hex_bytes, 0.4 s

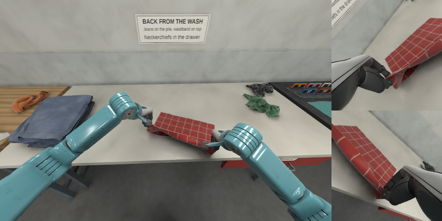R 206 462 263, -2 100 -7, 24 8 97, 0, tips 12 44 122, 17 54 125, 4 53 124. L -89 434 372, 0 100 -3, -30 -3 -95, 0, tips 16 -47 122, 23 -53 126, 3 -45 123. Base. Head 0 42. Camera 1359, 0 67 74, 100 0 0

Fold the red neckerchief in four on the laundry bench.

8237099558548107CAFFF8008008008008008008008008007FB91C9107D27F6818FFB800800800800800800800800800800800800800800
